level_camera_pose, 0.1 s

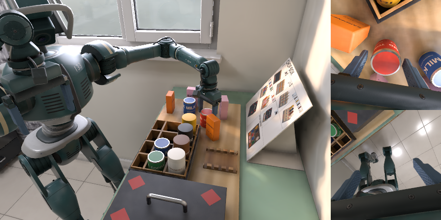R -299 296 465, 0 100 0, -60 0 -80, 110. L 154 561 852, 0 100 0, -56 0 83, 74. Base. Camera 638, -3 53 85, 100 5 0
R425574366500600500440500420110 L538640463500600500444500583074 B500500500

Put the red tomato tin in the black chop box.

L538642463500600500444500583047
